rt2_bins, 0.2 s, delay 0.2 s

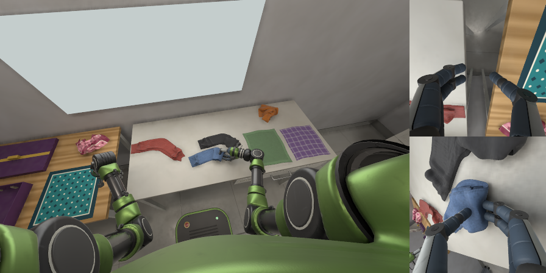R 486 -209 828, 35 49 -80, -46 -65 -60, 21, tips 0 -20 145, 12 17 147, -12 19 146. L 439 455 883, 0 0 -100, 3 100 0, 42, tips 0 30 145, 12 -29 147, -12 -29 147. Base. Head -11 57. Camera 101 -13 1701, 53 -10 -84, -19 -98 0

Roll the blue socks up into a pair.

0 128 128 127 128 128 128 239 128 130 128 128 126 128 128 126 128 128 128 128 128 128 128 169 128 128 128 128 128 128 128 128 128 128 128 128 128 128
